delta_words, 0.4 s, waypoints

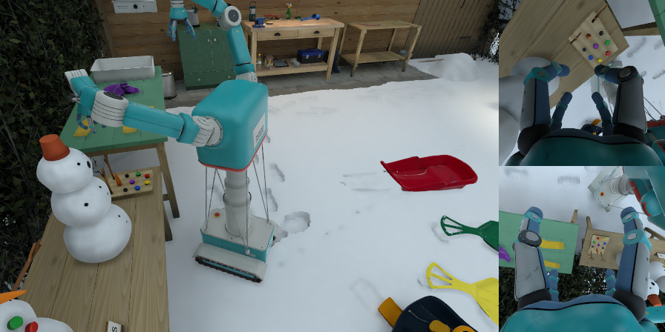R -337 317 1452, 0 100 0, -32 0 -95, 126, tips 0 -73 123, 72 0 123, 0 72 123, -72 0 123. L -660 584 1002, -10 99 9, -33 -12 94, 52, tips 0 33 123, 32 0 123, 0 -32 122, -32 0 123. Base. Camera 1028, 1 62 78, 100 -1 0

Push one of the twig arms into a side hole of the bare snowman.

R right 0 L left 37 down 135 away 10 tipnear 3 ccw 25 tipright 4 open 4t500501500i502500500m500498500r498500500
